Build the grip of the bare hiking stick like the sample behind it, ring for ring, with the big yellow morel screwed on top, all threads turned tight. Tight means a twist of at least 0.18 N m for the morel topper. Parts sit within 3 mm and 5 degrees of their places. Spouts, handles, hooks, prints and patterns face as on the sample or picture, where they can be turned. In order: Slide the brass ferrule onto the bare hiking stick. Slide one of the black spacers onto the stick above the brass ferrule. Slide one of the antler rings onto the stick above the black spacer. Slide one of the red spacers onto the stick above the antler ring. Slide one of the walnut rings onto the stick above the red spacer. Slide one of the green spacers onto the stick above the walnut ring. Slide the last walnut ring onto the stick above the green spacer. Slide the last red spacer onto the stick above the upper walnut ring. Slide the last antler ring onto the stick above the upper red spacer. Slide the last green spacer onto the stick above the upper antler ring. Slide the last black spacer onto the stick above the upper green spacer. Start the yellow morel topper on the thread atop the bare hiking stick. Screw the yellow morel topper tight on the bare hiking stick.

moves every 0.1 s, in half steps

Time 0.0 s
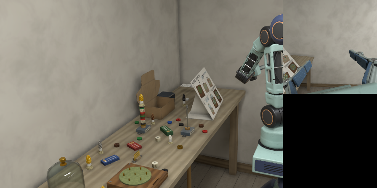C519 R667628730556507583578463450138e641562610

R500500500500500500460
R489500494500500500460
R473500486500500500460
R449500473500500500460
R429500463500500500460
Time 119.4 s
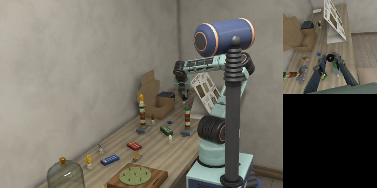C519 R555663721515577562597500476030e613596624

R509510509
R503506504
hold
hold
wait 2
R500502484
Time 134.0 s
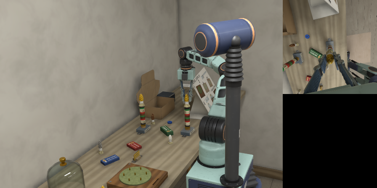C519 R557666717500600500589500454027e600610642

R503504499500612500500
R503504499500612500500
R501504498500612500500e494484494
R501504498500610500500
R501504498499610502500
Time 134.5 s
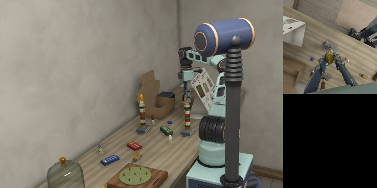C519 R558666717500600500506500400027e599605639

R499504497500614500500e491480491
R499504497498612499500
R498506499498610499500
R498506499500610500500e486482492
R498506499500614500500
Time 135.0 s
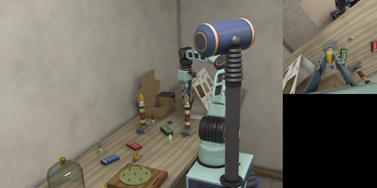C519 R557666716500600501416500445027e596599637

R498506499500612500500
R498506499500612500500e485482494
R497506501497610501500
R497506501499610502500
R497506501500610500500e481486494
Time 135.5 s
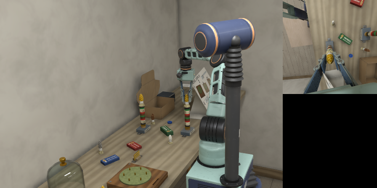C519 R556666716500600500410499545027e590594634

R497506501500612500500
R497506501498614499500
R499506502498614499500e479490497
R499506502500612500500
R499506502500610500500
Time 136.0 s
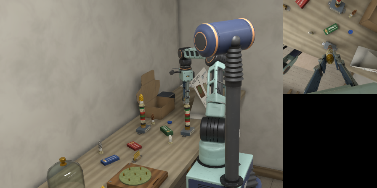C519 R556666717500600501494499600027e584590633

R501506503498612499500e479494500
R501508503498614499500
R502508501498612499500
R502508501498606499500e483494498
R502508501498578499500
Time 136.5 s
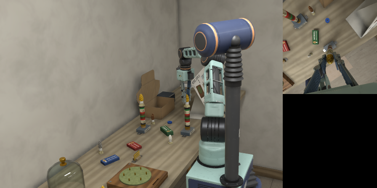C519 R556666717500600500581500558027e579588632

R500508500500550500500
R500508500500538500500
R501510498497534501500e461492497
R501510498497534501500e429488493
R501510498498532499500e417490493
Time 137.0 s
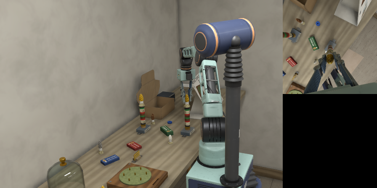C519 R557666717498600500597501526027e570586631

R501508498499526497500e431496497
Re464498499
hold
hold
R500508500498500499500
hold
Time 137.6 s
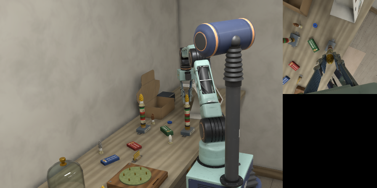C519 R557665717499600501598501518027e562585630

hold
R501506498498498499514
R501504498498490499500
R499504497500452500500
R496500498500412500500
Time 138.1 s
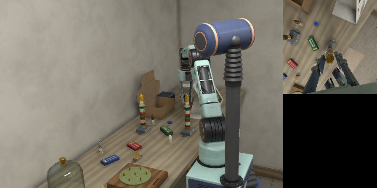C519 R557666717499600500595501531041e562585630

R498500499500392500500
R498502499500388500500
R499502497502386501500
R499500497502388501500e526498498
R499500497500388500500
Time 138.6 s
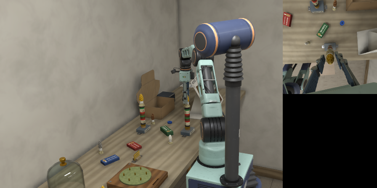C519 R556666717500600500521500598041e567584630

R501502498500388500500
R499502497500388500500
R501500498500388500500
R503500499499390502500e528506504
R503500499499390502500
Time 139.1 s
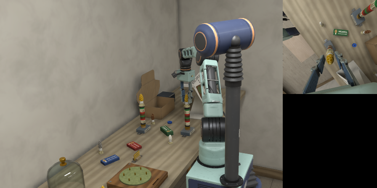C519 R556666716500600500426500567041e573585630

R503500499500388500500
R500502500500390500500
R502502501500390500500e527510505
R504502502500388500500
R502500501500388500500
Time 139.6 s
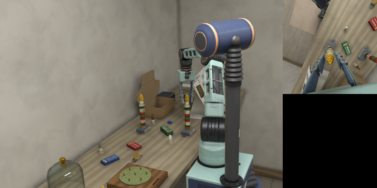C519 R557667716500600500405500469041e579587632

R499500502500388500500
R499502502500390500500
R500502500499390502500e526514507
R500502500499388502500
R501500503500388500500
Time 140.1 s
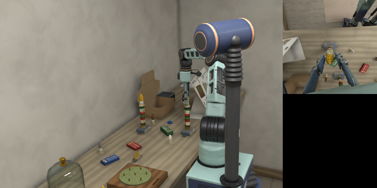C519 R557667716500600500479500402041e585590633

R499500502502390501500
R497502501502390501500e524516506
R500502500500390500500
R500500500500388500500
R500500500500390500500
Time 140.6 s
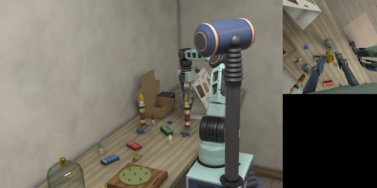C519 R557667717500600500574500433041e590594635

R500502500500390500500e520520509
R500502500500388500500
R500500500500396500500
R498500499500436500500
hold
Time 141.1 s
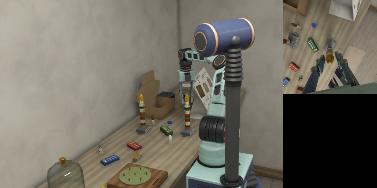C519 R557667717500600500599500514041e594599637

R500500500500496500500
hold
hold
R500500500500502500477
hold
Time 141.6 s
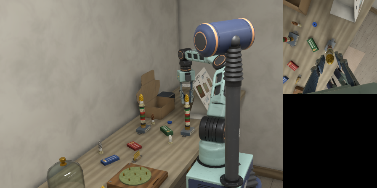C519 R557667717500600500598500518040e594599637

hold
hold
hold
hold
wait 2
R500500500500546500500e499496497
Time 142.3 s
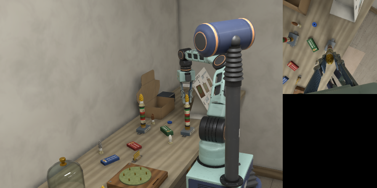C519 R557667717500600500599500514027e594599637

R500500500500592500500
R500502500500610500500
R500502500500612500500
R500502500500612500500e481484492
R500502500500610500500
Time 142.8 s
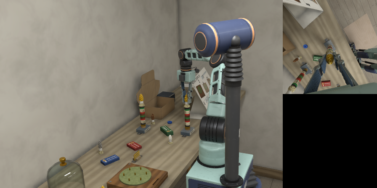C519 R557667717499600500563500422027e590594635

R500502500500610500500
R500502500498612499500e483488493
R500502500498612499500
R500502500498610499500
R500502500498612499500
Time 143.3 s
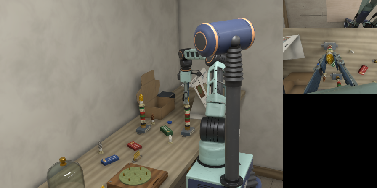C519 R557667717499600500465500406027e584590633

R500502500498612499500
R500502500498612499500e481492497
R500502500498610499500
R500502500498612499500
R500502500498614499500
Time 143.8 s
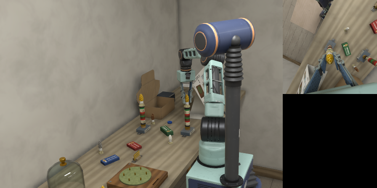C519 R557667717500600500401500484027e578587632

R500502500500614500500e481494497
R500504500500610500500
R500504500500612500500
R500504500500612500500
R500504500498612499500e483498498
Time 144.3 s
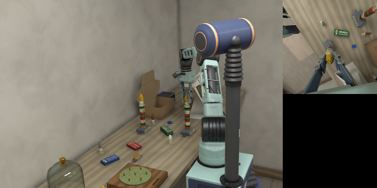C519 R557667717500600500437500577027e572585631

R500504500498612499500
R501504498500612500500
R501504498498612499500
R501504498498610499500
R501504498498612499500e482500499
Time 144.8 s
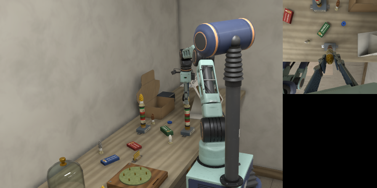C519 R557667717499600501535500594027e567584630

R501504498498614499500
R501504498498614499500
R501504498498610499500
R501504498498602499500e485502503
R501504498498564499500
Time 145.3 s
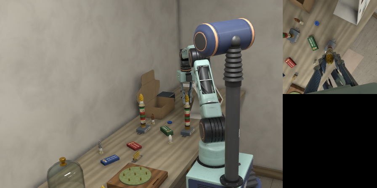C519 R557667717500600501596500528027e562584629

R501504498498524499500
hold
hold
R501504498498498499514
hold
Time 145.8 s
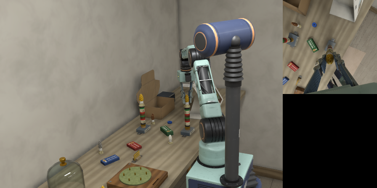C519 R557668717500600500598500517030e561584629

hold
hold
R500500500500492500500
R500500500500456500500
R500500500500416500500
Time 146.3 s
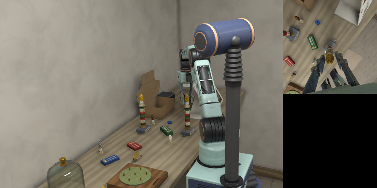C519 R557668716500600500592500539041e562584630

R500500500500400500500
R500500500499396502500
R500500500499394502500e526502503
R499500502502396501500
R500500500502396501500
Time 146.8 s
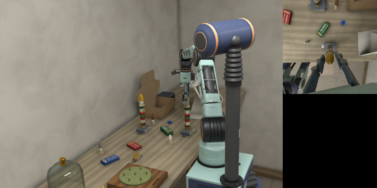C519 R557668717500600500519500598041e567585630

R500498500500396500500
R500500500500396500500
R500500500500398500500e525506504
R500500500500396500500
R502500501500396500500
